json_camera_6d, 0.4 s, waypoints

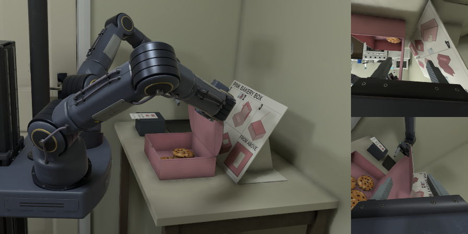R 101 -70 1293, -9 -17 98, 55 -83 -10, 80. L 51 -65 1643, 32 74 -60, 93 -10 36, 80. Base. Camera 587, 6 -95 -29
{"right": {"position": [0.101, -0.070, 1.293], "rotation": [-0.829, -0.534, -0.166, 0.553, -0.828, -0.097], "gripper": 0.080}, "left": {"position": [0.051, -0.065, 1.643], "rotation": [-0.205, 0.669, 0.715, 0.926, -0.104, 0.363], "gripper": 0.080}, "base": [0.000, 0.000, 0.000]}

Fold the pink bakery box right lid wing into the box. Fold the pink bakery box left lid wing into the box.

{"right": {"position": [0.136, -0.056, 1.258], "rotation": [-0.511, -0.853, -0.108, 0.851, -0.519, 0.073], "gripper": 0.080}, "left": {"position": [0.054, -0.064, 1.639], "rotation": [-0.204, 0.668, 0.715, 0.926, -0.106, 0.363], "gripper": 0.080}, "base": [0.000, 0.000, 0.000]}
